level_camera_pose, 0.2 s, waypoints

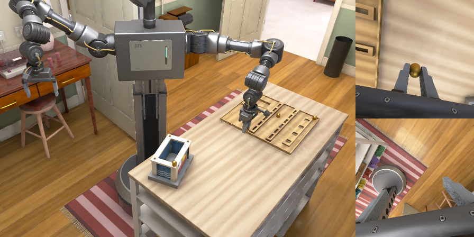R -587 803 1211, 0 100 0, -99 0 -13, 110. L 381 1023 1261, 0 100 0, -65 0 -76, 21. Base. Camera 1141, 2 61 79, 100 -3 0
R353701553500600500401500487110 L595756565500600500435500424021 B500500500

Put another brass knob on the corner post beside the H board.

L586754560500600500435500424000
